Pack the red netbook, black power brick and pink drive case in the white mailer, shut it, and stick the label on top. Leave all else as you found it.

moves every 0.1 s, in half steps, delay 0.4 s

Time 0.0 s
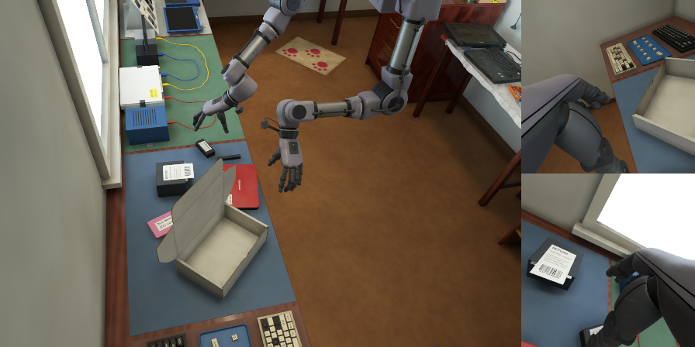C549 R469755530492599492400492502096t515488623i526605624m505606625r484606622l460602603e530647578 L529745465474596493463496593096t515512623i526395624m505394625r484394622l460398603e614683501

hold
L498498498
L493494487494498505500
L483488470485498512500
L471478453478498521500
L459464436471498527500
L447446421462498536500
L436430414456502543500
L428412413453508549500
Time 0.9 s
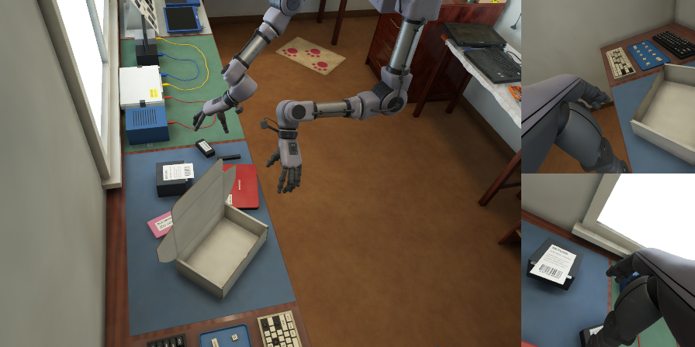C549 R469755530492599492400492502096t515488623i526605624m505606625r484606622l460602603e530647578 L526743461468594486462501592096t515512623i526395624m505394625r484394622l460398603e613683500

L423398420452516554500
L416384433452526556500
L412376451454536555500
L415380473457546549500
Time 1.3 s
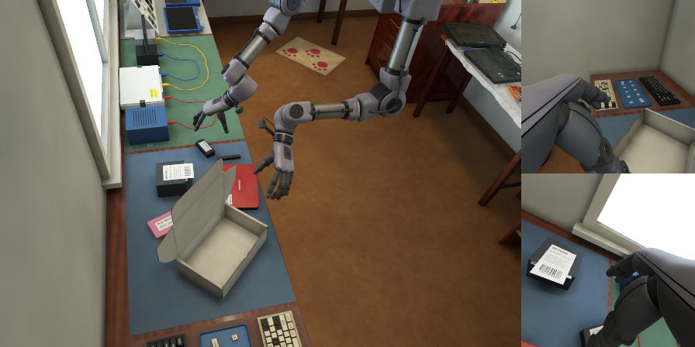C549 R469755530492599492400492502096t515488623i526605624m505606625r484606622l460602603e530647578 L513729443444574463460515590096t515512623i526395624m505394625r484394622l460398603e610682496

L417388493464556538500
L421406511471562527500
L430428522477564515500
L439456529484564498500
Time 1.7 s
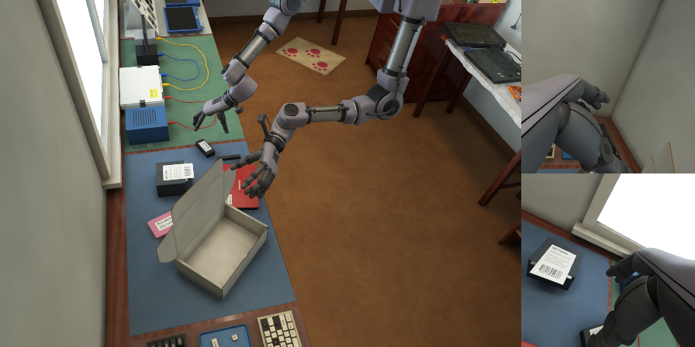C549 R469755530492599492400492502096t515488623i526605624m505606625r484606622l460602603e530647578 L493703430413531461471532590096t515512623i526395624m505394625r484394622l460398603e605681490

L450480524492558483500
L463502514498550468500e480482466
L480520500501538458500
L492534485505524451500
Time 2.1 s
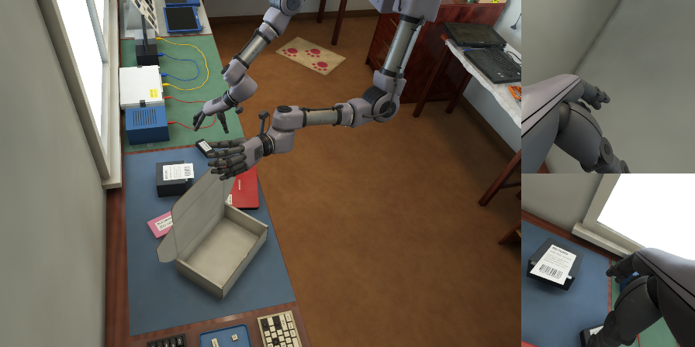C549 R469755530492599492400492502096t515488623i526605624m505606625r484606622l460602603e530647578 L477683434401511502507547588096t515512623i526395624m505394625r484394622l460398603e600678483

L505538469508512449500
L515538456508500449500
L523534449507490453500
L528526447505484457500
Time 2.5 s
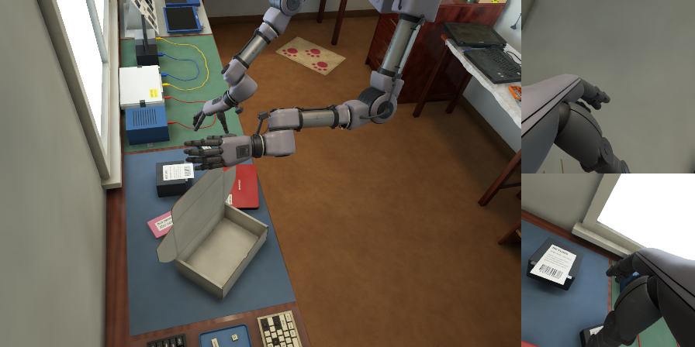C549 R469755530492599492400492502096t515488623i526605624m505606625r484606622l460602603e530647578 L470686438413535534547540578096t515512623i526395624m505394625r484394622l460398603e595674477

L530518446504480463500
L529514451503480470500
L524508461502482478500
L519502470500486484500
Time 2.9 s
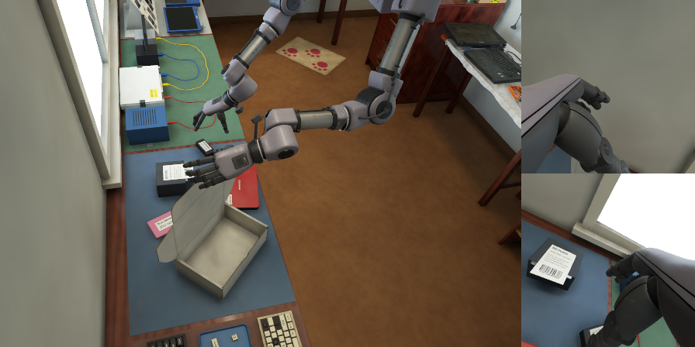C549 R469755530492599492400492502096t515488623i526605624m505606625r484606622l460602603e530647578 L475695428430562536556516581096t515512623i526395624m505394625r484394622l460398603e592670472

L512502483501490490500
L505502493
hold
hold
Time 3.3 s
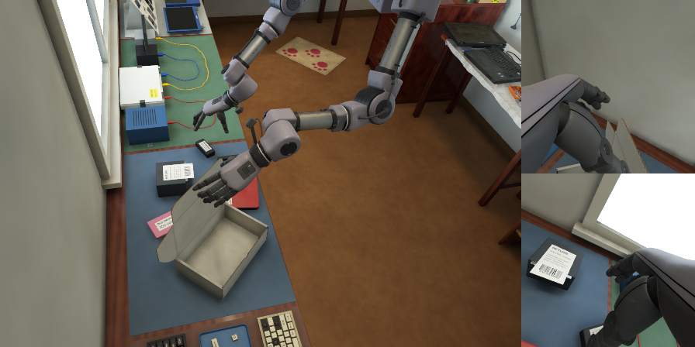C549 R469755530492599492400492502096t515488623i526605624m505606625r484606622l460602603e530647578 L481698418440575528546504589096t515512623i526395624m505394625r484394622l460398603e591669469

hold
hold
R496498498496500502500 L500500500
R487494493490502505500
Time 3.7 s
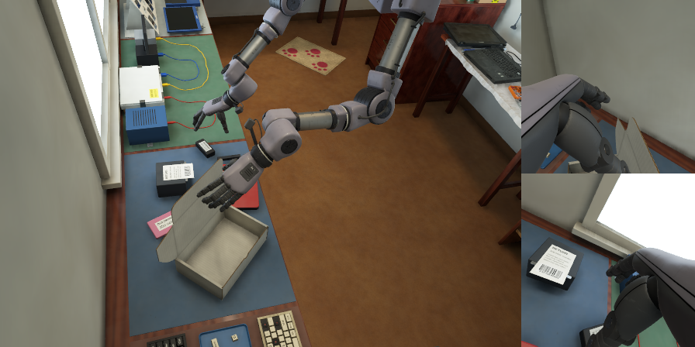C549 R469755530492599492400492502096t515488623i526605624m505606625r484606622l460602603e530647578 L482698416442577527543502590096t515512623i526395624m505394625r484394622l460398603e591668469

R477490488483502508500
R468486483475502511500
R462480480467502512500
R457474477459500513500
R455466475455498513500
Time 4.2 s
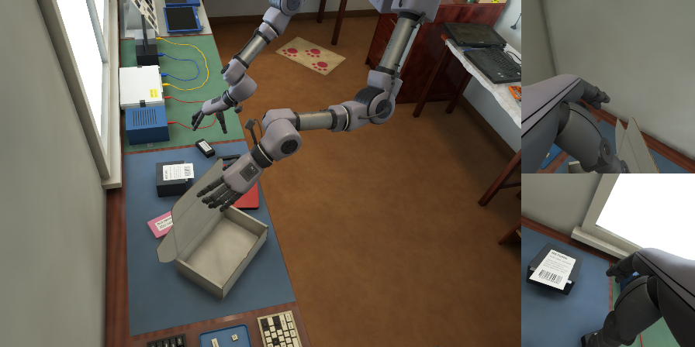C549 R466753529488598485401489504096t515488623i526605624m505606625r484606622l460602603e530647579 L482698416442577527544502590096t515512623i526395624m505394625r484394622l460398603e591668469

R457460477451494511500
R466456480446490506500
R476456485446486500500e515532527
R487452493447482494500e519532526
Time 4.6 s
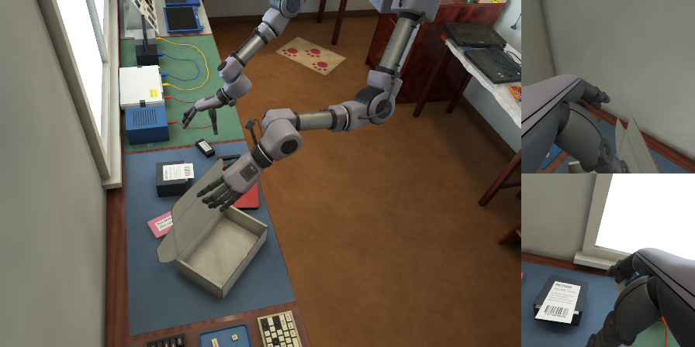C549 R457747523480589459402481508096t515488623i526605624m505606625r484606622l460602603e531651582 L482698416442577527544502590096t515512623i526395624m505394625r484394622l460398603e591668469

R496450502450478487500e520534532
R496444519458472486500e520536538
R494434533471470489500e522538538
R487426546486472498500
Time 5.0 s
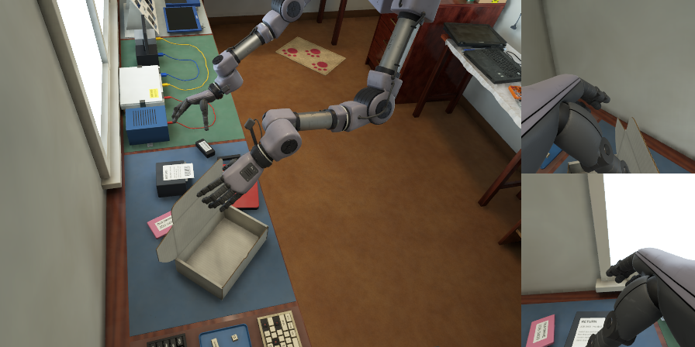C549 R451737518485565426401483505096t515488623i526605624m505606625r484606622l460602603e534657587 L482698416442577527544502590096t515512623i526395624m505394625r484394622l460398603e591668469

R486424556496474502500
R489426564505476506500
R497432567510480503500
R503436568514484500500
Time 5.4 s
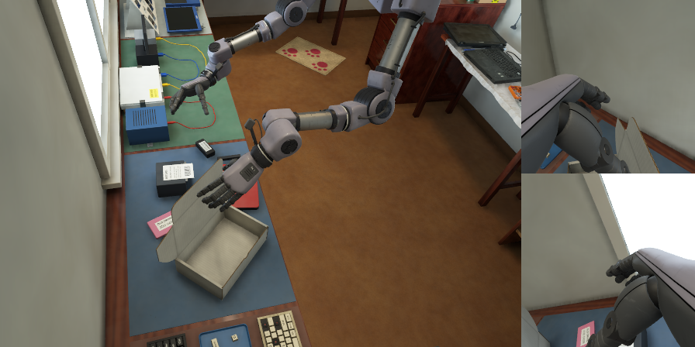C549 R451722524507548413401490487096t515488623i526605624m505606625r484606622l460602603e538665595 L482698416442577527544502590096t515512623i526395624m505394625r484394622l460398603e591668469

R507446568516488500500
R510450569518492500500
R513456565520496498500
R515460563520498496500
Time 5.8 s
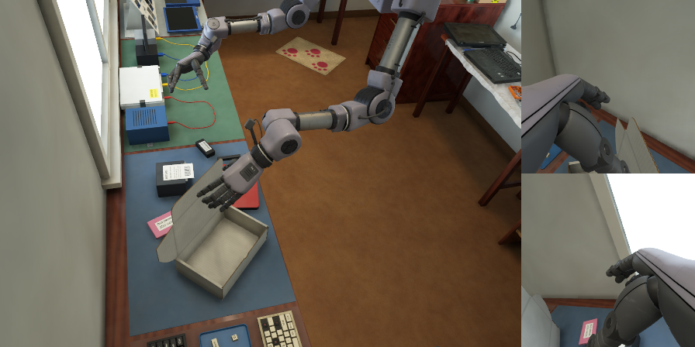C549 R450708539519554418405490471096t515488623i526605624m505606625r484606622l460602603e542670603 L482698416442577527544502590096t515512623i526395624m505394625r484394622l460398603e591668469

R516466557518500496500
R513470547514502496500
R512478537512502497500
R509482529510502497500
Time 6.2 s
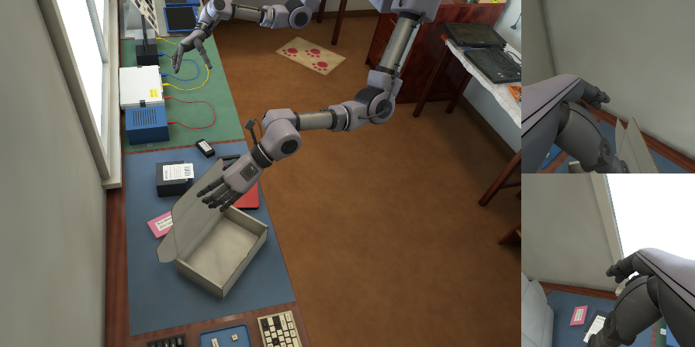C549 R453698554522566428406496467096t515488623i526605624m505606625r484606622l460602603e546674609 L482698416442577527544502590096t515512623i526395624m505394625r484394622l460398603e591668469

R506488519506500499500
R503494510502500500500
hold
hold
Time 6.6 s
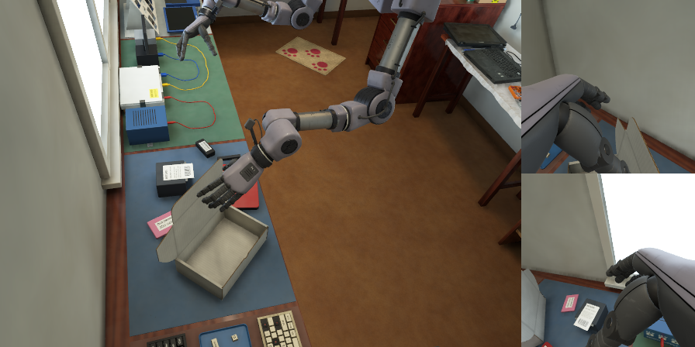C549 R456693563523572434405501469096t515488623i526605624m505606625r484606622l460602603e548675612 L482698416442577527544502590096t515512623i526395624m505394625r484394622l460398603e591668469

hold
B501508500
B503523500
B506538500
B507549501
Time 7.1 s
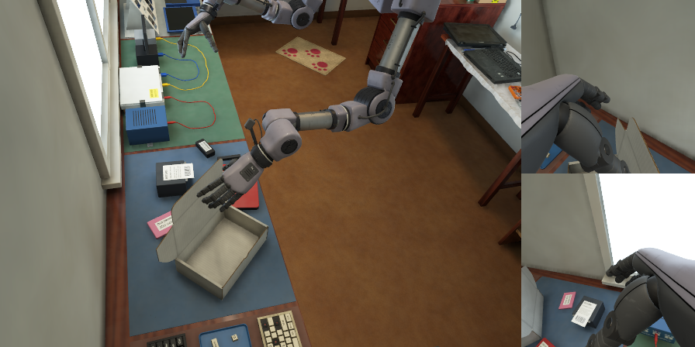C549 R457693564523572435405502469096t515488623i526605624m505606625r484606622l460602603e548675613 L482698416442577527544502590096t515512623i526395624m505394625r484394622l460398603e591668469

B507551501
B506545500
B505532500
B502514500
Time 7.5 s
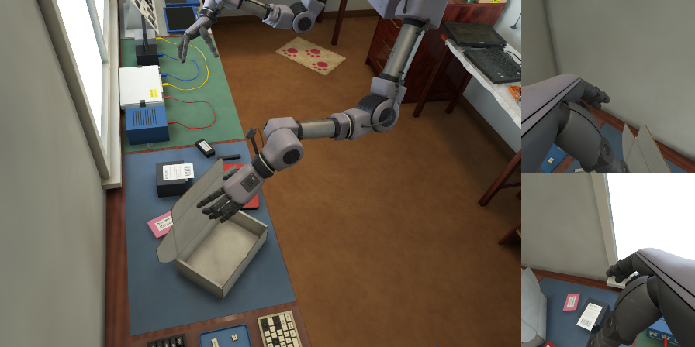C549 R458692550523572435405502469096t515488623i526605624m505606625r484606622l460602603e549675599 L484698402441577526543502590096t515512623i526395624m505394625r484394622l460398603e592668455

hold
hold
hold
hold
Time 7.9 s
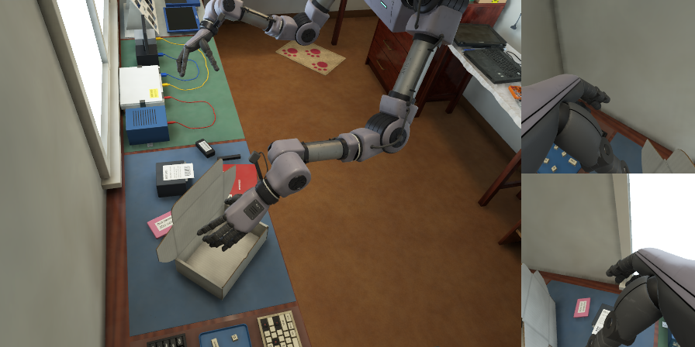C549 R460693534523572435405502469096t515488623i526605624m505606625r484606622l460602603e551675584 L485698386441577526543502590096t515512623i526395624m505394625r484394622l460398603e594668440

hold
hold
R500504500 L500502500
R500510500e500510500 L500510500e500510500
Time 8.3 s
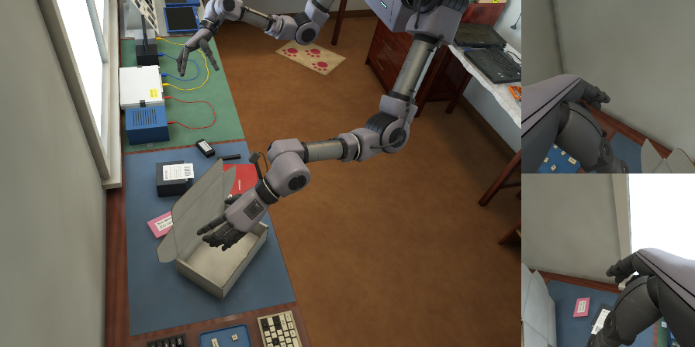C549 R460693536523572435405502469096t515488623i526605624m505606625r484606622l460602603e551675585 L485698388441577527543502590096t515512623i526395624m505394625r484394622l460398603e594668441

R500518500e500520500 L500520500e500520500
R500526500e500528500 L500526500e500528500
R500532500e500534500 L500532500e500534500
R500540500e500540500 L500540500e500540500
R500548500e502542500 L500548500e500544502
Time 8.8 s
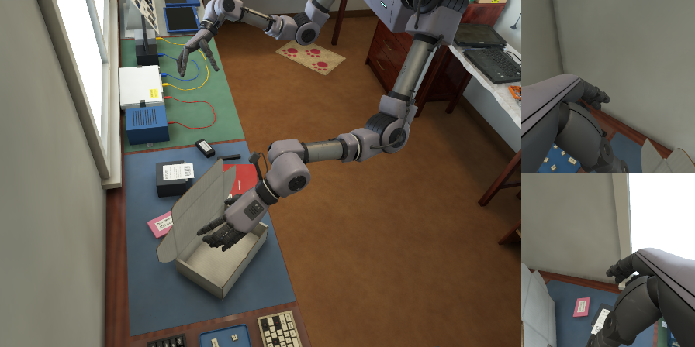C549 R460694535523572435405502469096t515488623i526605624m505606625r484606622l460602603e551677585 L485700388442577527543502590096t515512623i526395624m505394625r484394622l460398603e594670441

R500552500e502542500 L500552500e498544502
R500550500e502542500 L500550500e500542502
R500542500e500540500 L500542500e500540500
R500536500e500540500 L500536500e500540500
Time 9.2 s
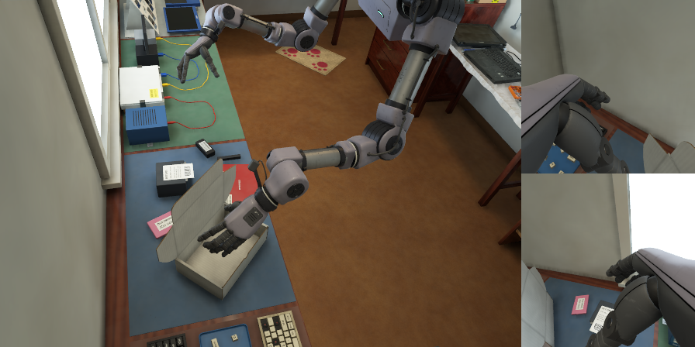C549 R460702535523572435405502469096t515488623i526605624m505606625r484606622l460602603e551685585 L485708388442577527543502590096t515512623i526395624m505394625r484394622l460398603e594679441

R500538500e500540500 L500536500e500540500
R500540500e500540500 L500540500e500540500
R500540500e500540500 L500538500e500540500
R500540500e500540500 L500540500e500540500
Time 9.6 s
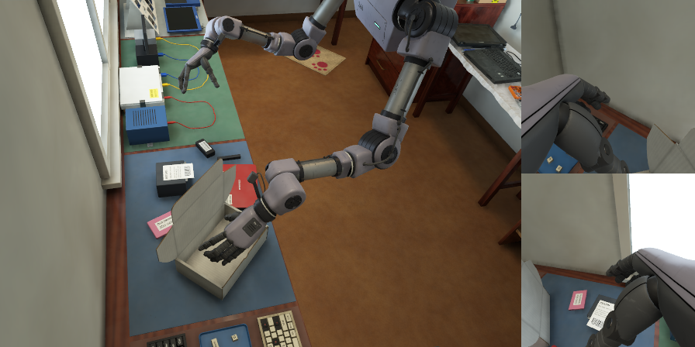C549 R460712535523572435405502469096t515488623i526605624m505606625r484606622l460602603e551694585 L485718388441577527543502590096t515512623i526395624m505394625r484394622l460398603e594688441

R500540500e500540500 L500540500e500540500
R500540500e500542500 L500540500e500540500
R500542500e500542500 L500542500e500542500
R500540500e500542500 L500540500e500542500
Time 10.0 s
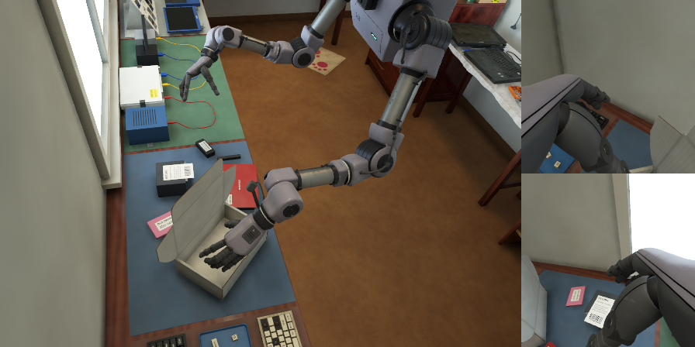C549 R460721535523572435405502469096t515488623i526605624m505606625r484606622l460602603e551703585 L485727388441577527543502590096t515512623i526395624m505394625r484394622l460398603e594696441

R500542500e500542500 L500542500e500542500
R500540500e500542500 L500542500e500542500
R500542500e500542500 L500542500e500542500
R500540500e500542500 L500538500e500540500
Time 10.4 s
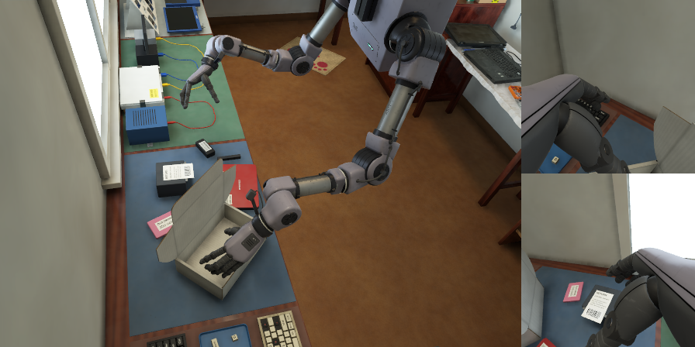C549 R460730535523572435405502469096t515488623i526605624m505606625r484606622l460602603e551712585 L485736388442577527543502590096t515512623i526395624m505394625r484394622l460398603e594705441

R500542500e500542500 L500542500e500542500
R500542500e500540500 L500542500e500540500
R500540500e500542500 L500540500e500542500
R500542500e500542500 L500540500e500542500
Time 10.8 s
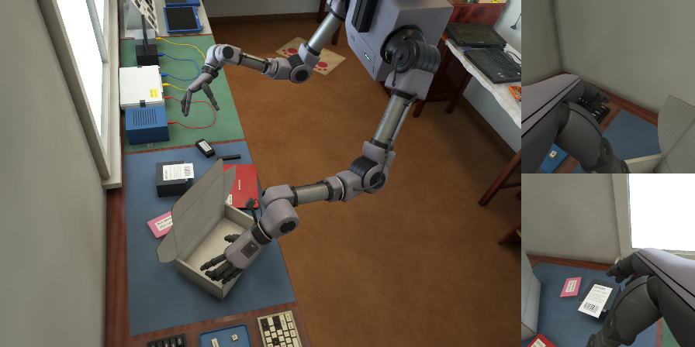C549 R460739535523572435405502469096t515488623i526605624m505606625r484606622l460602603e551721585 L485745388441577527543502590096t515512623i526395624m505394625r484394622l460398603e594715441

R500540500e500542500 L500540500e500542500
R500542500e500542500 L500542500e500542500
R500542500e500542500 L500544500e500542500
R500542500e500542500 L500542500e500540500
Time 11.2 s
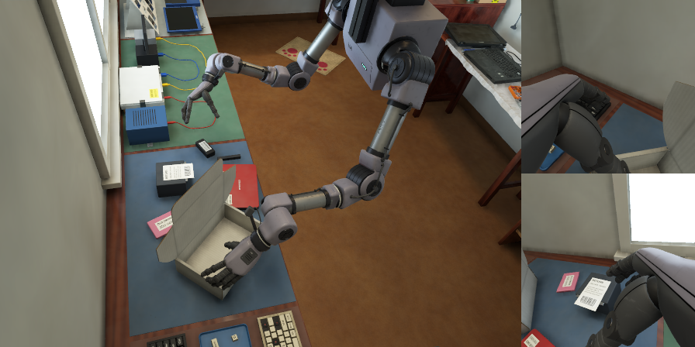C549 R460748535523572435405502469096t515488623i526605624m505606625r484606622l460602603e551730585 L485754388441577527543502590096t515512623i526395624m505394625r484394622l460398603e594724441

R500540500e500542500 L500540500e500542500
R500538500e500542500 L500538500e500542498
R500534500e498542500 L500534500e502540498
R500528500e498538498 L500528500e502538498
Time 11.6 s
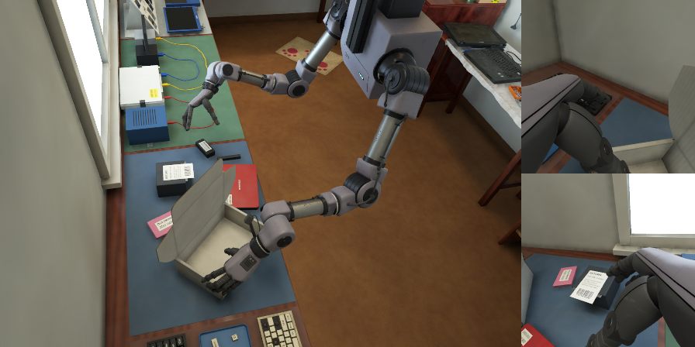C549 R460757535523572435405502469096t515488623i526605624m505606625r484606622l460602603e551739585 L485763388441577527543502590096t515512623i526395624m505394625r484394622l460398603e594733441

R500520500e498528500 L500520500e502526498
R500514500e500514500 L500514500e500514500
hold
hold
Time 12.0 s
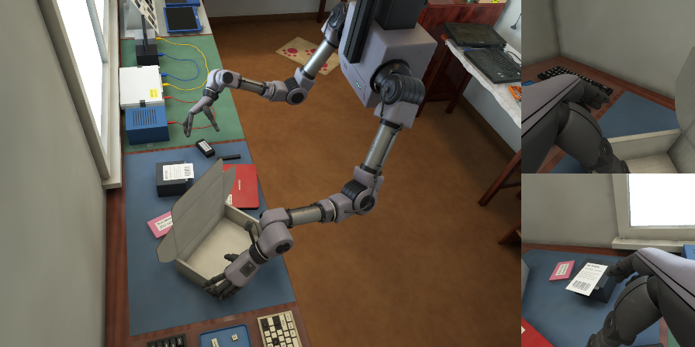C549 R460765535523572435405502469096t515488623i526605624m505606625r484606622l460602603e551748585 L485771388441577527543502590096t515512623i526395624m505394625r484394622l460398603e594741441

hold
L490490499500504496500t500499500i500501500m500501500r500501500
L480480498497508492500t500496501i500504501m500504500r500504500l501503502
L468486498497512490500t500493501i499507501m500508500r501508500l501505503
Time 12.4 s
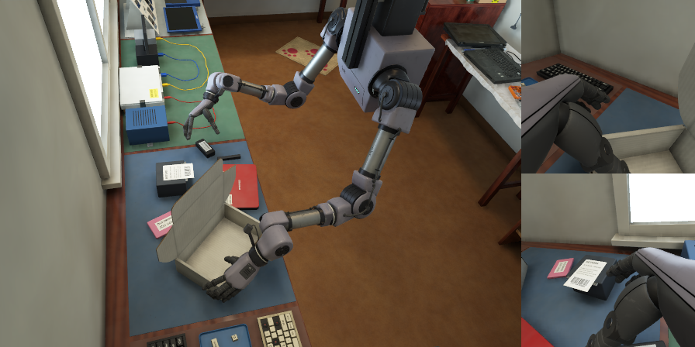C549 R460767535523572435405502469096t515488623i526605624m505606625r484606622l460602603e551750585 L485773388441577526543502590096t515512623i526395624m505394625r484394622l460398603e594743441

L466504500497514488500t500491501i499509501m500510500r501510500l502508504
R500500500 L478522500497510490500t500489500i499510500m500511500r501511500l502508504
L492530501t500489500i499510500m500511500r501510500l502509503
L500522500t500489500i499510500m500511500r501511500l502509502
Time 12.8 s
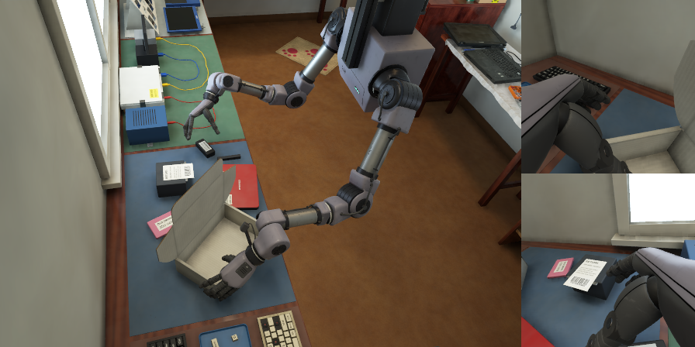C549 R460767535523572435405502469096t515488623i526605624m505606625r484606622l460602603e551750585 L482771387447580528548501588095t515508624i526399625m505398625r484398622l461400605e588741440

Lt500489500i499511500m500511500r501511500l502509501
L500500500t500489500i499511500m500511500r501511500l501506500
L500500500t500495500i500501500m500501500r500505500l501504500
Lt501480497i499508499m500505499r500504500l501505500
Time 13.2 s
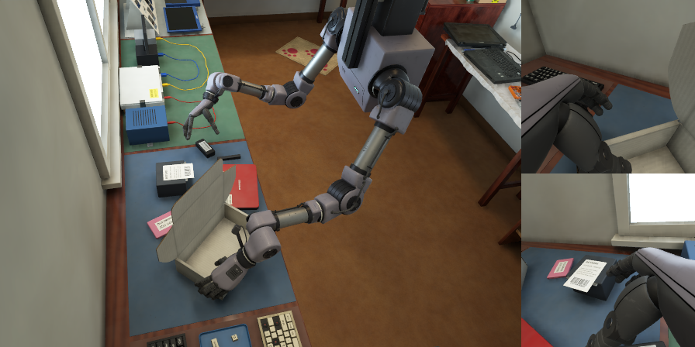C549 R460767535523572435405502469096t515488623i526605624m505606625r484606622l460602603e551750585 L479775388451582530552500585068t515495624i524412626m505411625r485411622l463412609e583739441

Lt499500500i500502500m500502500l501503500
Lt499500500i500504500m500504500r500502500l501503500
L500506500t499506501
L500520500m500501500r500501500
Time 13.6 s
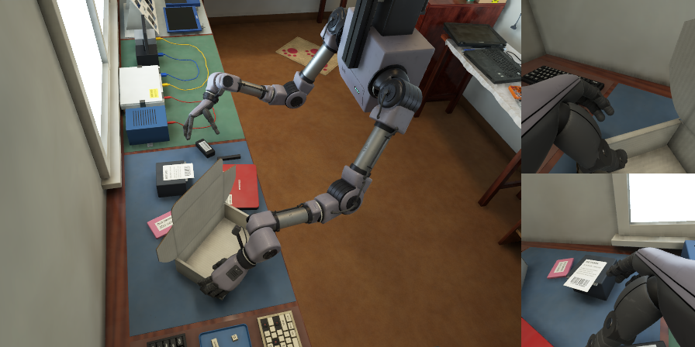C549 R460767535523572435405502469096t515488623i526605624m505606625r484606622l460602603e551750585 L479775388451582530552500585049t515484624i524419626m505419625r486420622l465419609e583739441

L500532500
L500540500
L500540500
L500534500
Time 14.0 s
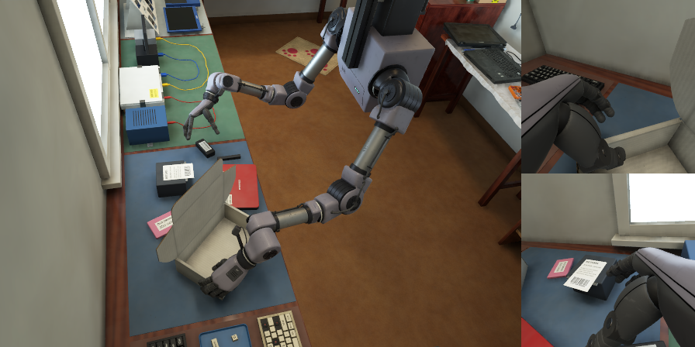C549 R460767535523572435405502469096t515488623i526605624m505606625r484606622l460602603e551750585 L479777388451582530552500585045t515483624i523423626m505423625r486422622l465422609e582739442

L500524500
hold
hold
hold
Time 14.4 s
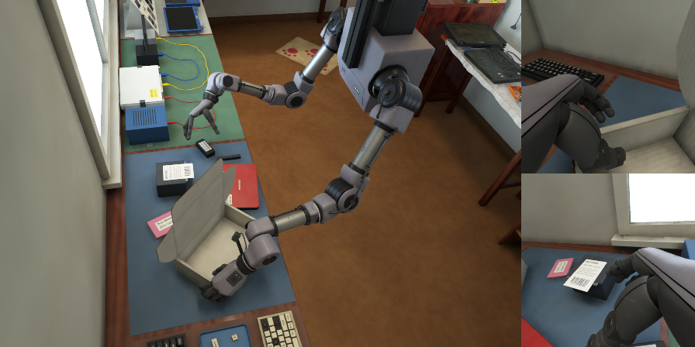C549 R460767535523572435405502469096t515488623i526605624m505606625r484606622l460602603e551750585 L479785388451582530552500585045t515483624i523423626m505423625r487423622l465422609e581739443

Lt500497500i500504500m500503500r500504500l501504500
Lt500495500i499506500m500505500r500505500l501506500
Lr500505500
Lt500496500i499506500m500505500r500505500l501505500
Lt500496500i499506500m500505500r500505500l501505500
